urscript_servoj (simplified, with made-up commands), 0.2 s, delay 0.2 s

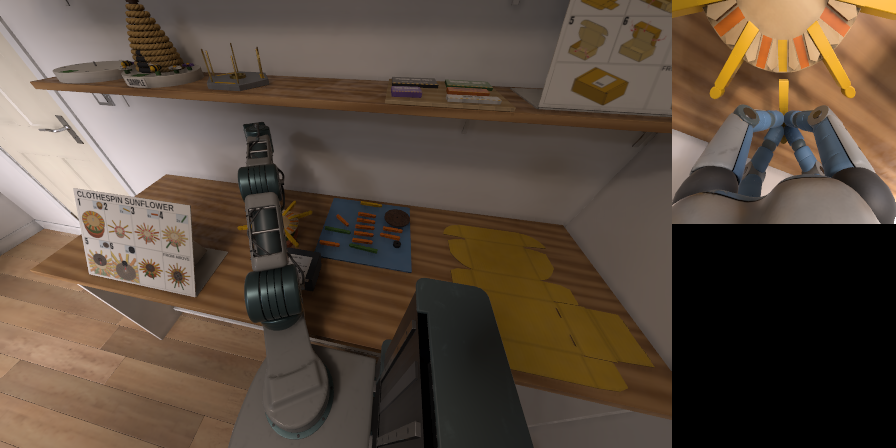R joints 59 6 49 45 -12 86 -39, 378 -593 110, 1 1 -100, 97 -24 1, 7, tips 0 -13 157, 13 0 158, 0 13 158, -13 0 157. Torso joints 499. Base. Head -78 44. Camera -43 82 675, 15 -70 -69, -98 -21 0
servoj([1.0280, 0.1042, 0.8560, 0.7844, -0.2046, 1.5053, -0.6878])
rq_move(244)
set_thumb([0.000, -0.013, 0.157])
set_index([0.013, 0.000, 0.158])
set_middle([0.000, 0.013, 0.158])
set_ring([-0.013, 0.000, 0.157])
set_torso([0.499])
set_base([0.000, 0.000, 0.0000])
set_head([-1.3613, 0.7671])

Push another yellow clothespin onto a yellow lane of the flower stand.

servoj([1.0247, 0.1099, 0.8345, 0.8233, -0.1976, 1.4885, -0.7002])
rq_move(255)
set_thumb([0.000, -0.004, 0.152])
set_index([-0.003, 0.000, 0.149])
set_middle([0.000, -0.002, 0.149])
set_ring([0.001, 0.000, 0.149])
set_head([-1.3602, 0.7672])
